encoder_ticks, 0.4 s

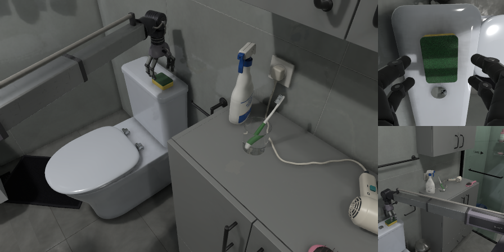R joints -18 270 292 0 -90 -162, 1042 323 849, 1 0 -100, -100 0 -1, 84, tips 18 -50 147, 18 50 147, -18 50 147, -18 -50 147. Torso joints 765. Camera 435 -677 1594, 44 58 -69, 78 -62 -2
1842,270,292,2045,1027,205,84,18,-50,147,18,50,147,-18,50,147,-18,-50,147,765

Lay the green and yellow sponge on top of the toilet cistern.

1842,271,292,2045,1027,205,85,18,-50,147,18,50,147,-18,51,146,-18,-50,146,813
